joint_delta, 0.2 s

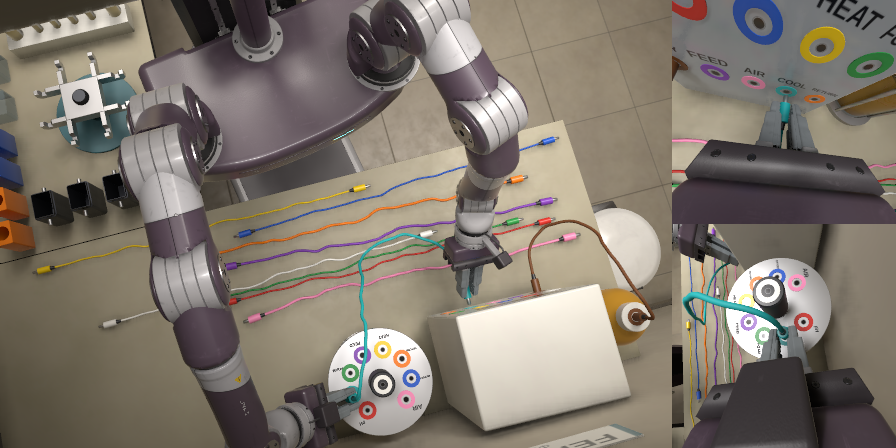R joints 8 40 35 54 -132 -62 64, 579 -116 257, 10 64 -76, 99 -16 -1, 14. L joints 11 23 74 74 -37 -39 -159, 499 190 111, 68 -25 -69, -19 -97 17, 14. Torso joints 792. Base. Camera 438 -78 1343, -13 6 -99, 41 91 0

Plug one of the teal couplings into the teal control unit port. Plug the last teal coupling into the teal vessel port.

R501505503499503506494486 L496509492491499507507486 B500500500
